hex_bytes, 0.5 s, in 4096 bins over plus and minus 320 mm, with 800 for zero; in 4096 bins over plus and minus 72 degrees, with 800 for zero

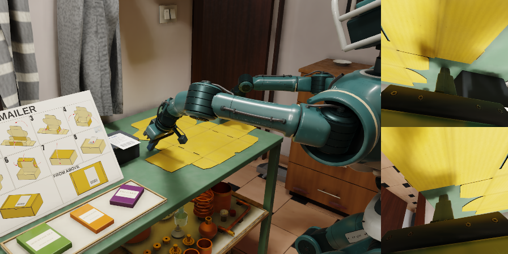R 154 573 1505, -40 85 34, -65 0 -76, 0. L -132 571 1177, -41 84 35, -66 0 -75, 0. Base. Camera 1359, 1 38 92, 100 -2 0

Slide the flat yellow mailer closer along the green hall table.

8597FB824800800800FFF85E7FF825800800800FF6800800800
